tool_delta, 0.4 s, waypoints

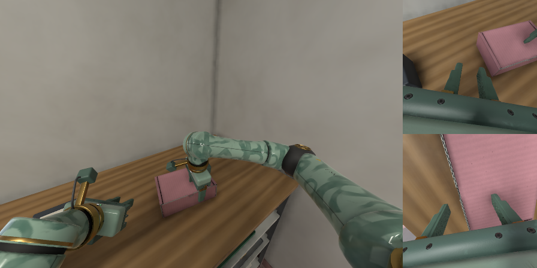R -20 407 363, -6 99 13, -43 -15 89, 78. L -220 339 252, -2 63 78, 99 12 -8, 29. Base. Camera 484, 0 44 90, 100 0 0

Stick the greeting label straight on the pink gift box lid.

R500519383501500500500 L500500500500500500500 B500500500
